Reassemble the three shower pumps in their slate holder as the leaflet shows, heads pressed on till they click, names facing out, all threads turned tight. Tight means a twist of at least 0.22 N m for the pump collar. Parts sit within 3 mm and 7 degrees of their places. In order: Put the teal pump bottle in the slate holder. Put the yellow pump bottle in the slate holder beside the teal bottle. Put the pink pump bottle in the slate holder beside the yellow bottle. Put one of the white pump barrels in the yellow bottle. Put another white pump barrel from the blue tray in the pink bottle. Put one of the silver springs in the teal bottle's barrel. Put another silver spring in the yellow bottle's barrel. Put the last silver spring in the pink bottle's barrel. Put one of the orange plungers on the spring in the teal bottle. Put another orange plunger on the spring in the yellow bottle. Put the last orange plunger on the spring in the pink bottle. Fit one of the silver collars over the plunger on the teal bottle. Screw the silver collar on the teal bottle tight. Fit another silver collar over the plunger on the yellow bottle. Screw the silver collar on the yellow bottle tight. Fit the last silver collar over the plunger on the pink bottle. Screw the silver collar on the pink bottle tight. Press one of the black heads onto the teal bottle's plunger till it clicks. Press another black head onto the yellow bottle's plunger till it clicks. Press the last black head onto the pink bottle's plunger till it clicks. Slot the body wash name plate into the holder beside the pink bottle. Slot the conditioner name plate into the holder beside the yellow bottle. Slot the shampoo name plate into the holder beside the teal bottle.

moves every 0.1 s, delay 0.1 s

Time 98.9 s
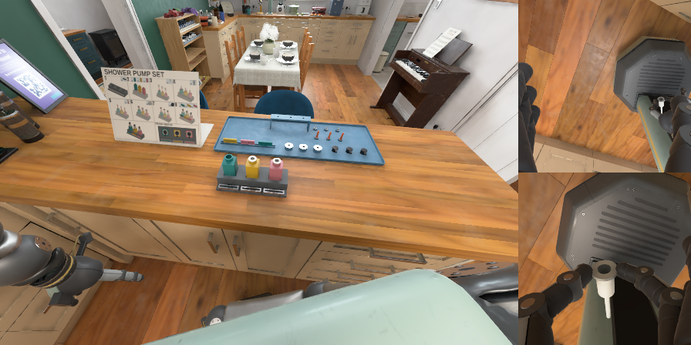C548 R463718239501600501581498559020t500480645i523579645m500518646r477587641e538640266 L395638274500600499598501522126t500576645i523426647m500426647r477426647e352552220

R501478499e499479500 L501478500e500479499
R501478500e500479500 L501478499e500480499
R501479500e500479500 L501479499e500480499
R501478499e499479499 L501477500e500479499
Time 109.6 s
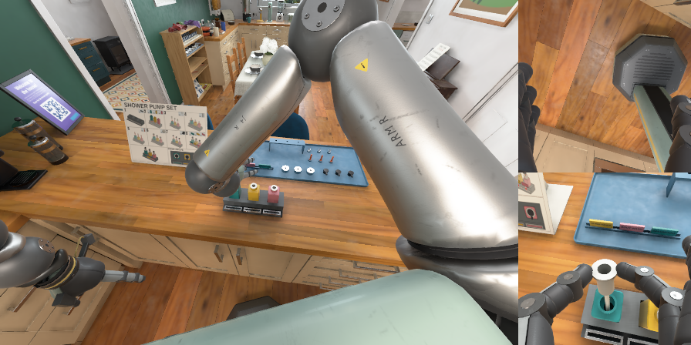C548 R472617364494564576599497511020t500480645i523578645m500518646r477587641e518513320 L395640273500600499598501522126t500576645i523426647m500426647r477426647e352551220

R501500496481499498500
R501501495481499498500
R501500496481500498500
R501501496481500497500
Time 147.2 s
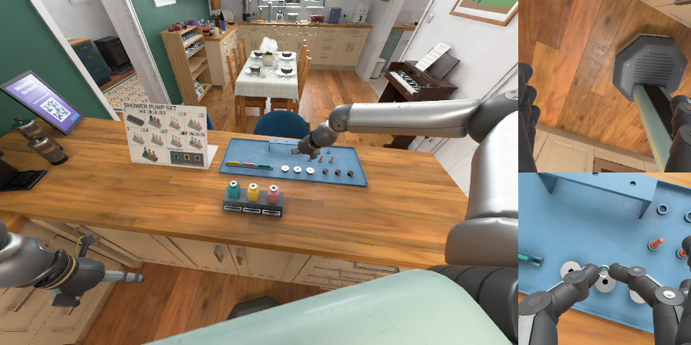C548 R542632400493582557598495520007t500486644i523578645m500511645r477584643e605542320 L395640273500600499598501522126t500576645i523426647m500426647r477426647e351551220

R464488447499516500500
R465488448499516500500e448478524
R464487448499516500500e433467523
R464488447498516499500e419456516
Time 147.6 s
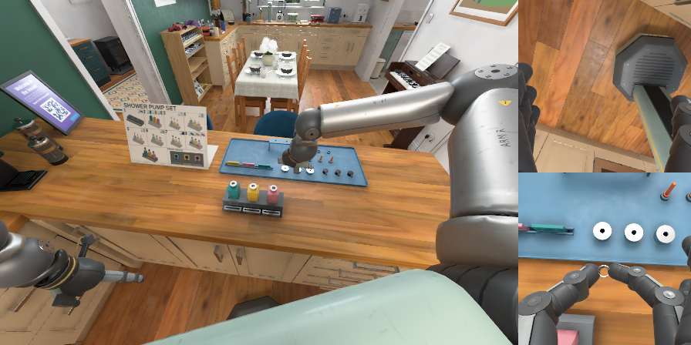C548 R527626378506581558600495497007t500486644i523578645m500511645r477584643e591535328 L395640273499600499598501522126t500576645i523426647m500426647r477426647e351551220

R465488447498517499500e408448505
R470493452498515499500e412455494
R476503461499513499500e425471490
R485511473499509499500e443484490
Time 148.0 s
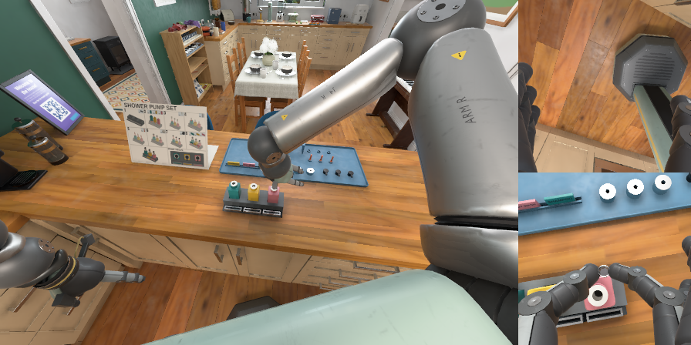C548 R514622358518582555597495475007t500486644i523578645m500511645r477584643e557516330 L395640273500600499598501522126t500576645i523426647m500426647r477426647e352551220

R495514489e470497496
R500511497e489504501
Re497502501
hold
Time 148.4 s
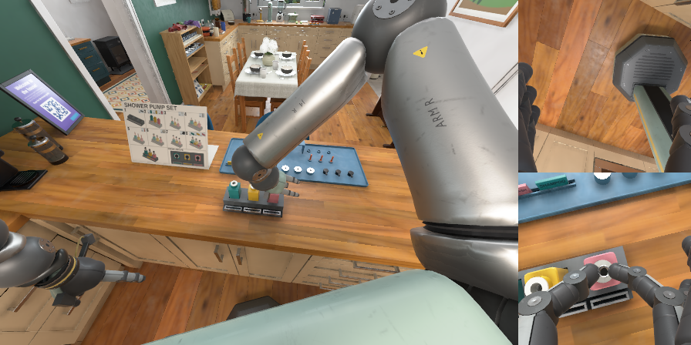C548 R512627353522582553595494470007t500486644i523578645m500511645r477584643e541513328 L395640273500600499598501522126t500576645i523426647m500426647r477426647e352550220

R500499498
hold
hold
R502500500
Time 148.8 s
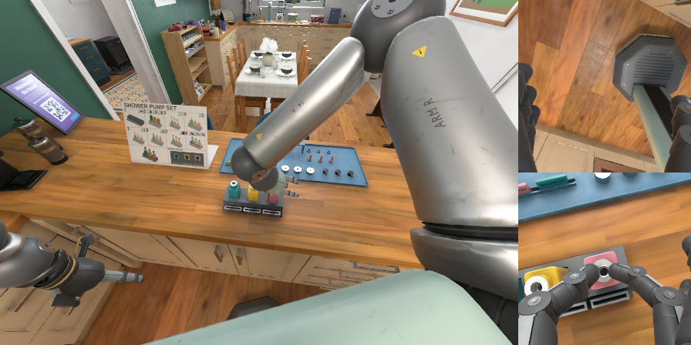C548 R511626353522582553595494470007t500486644i523578645m500511645r477584643e541512328 L395640273500600499598501522126t500576645i523426647m500426647r477426647e352551220

R503501500
hold
hold
hold
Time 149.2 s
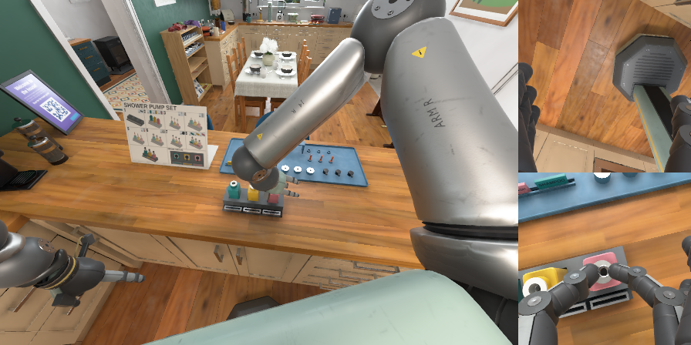C548 R512627353522582553595494470007t500486644i523578645m500511645r477584643e541513328 L395640273500600499598501522126t500576645i523426647m500426647r477426647e351550220

R502502499
R502506499
R502508500
R502508500
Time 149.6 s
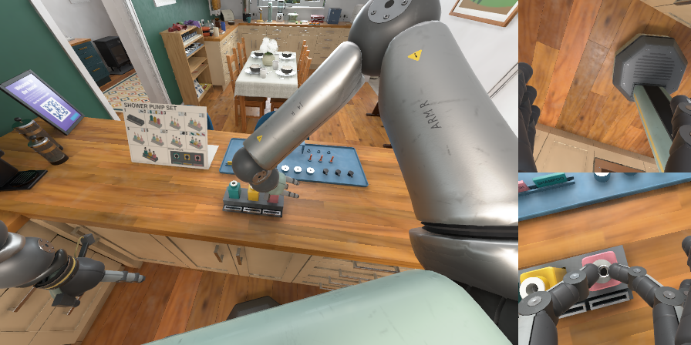C548 R512629353522582553595494470007t500486644i523578645m500511645r477584643e541514328 L395640273500600499598501522126t500576645i523426647m500426647r477426647e352551220

R502505499
hold
hold
Rt500505498m500492498r500504498
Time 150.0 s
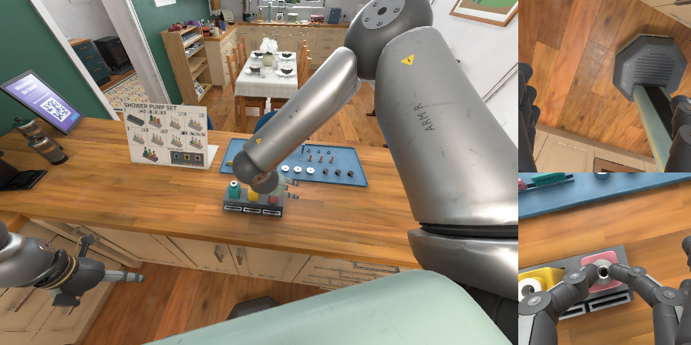C548 R512630354522582553595494470007t500487644i523578645m500511645r477584643e540515329 L395640273500600499598501522126t500576645i523426647m500426647r477426647e352551220

Rt500502499m500497499r500501499
Rt500499500m500501500r500499500
hold
Rt500499500
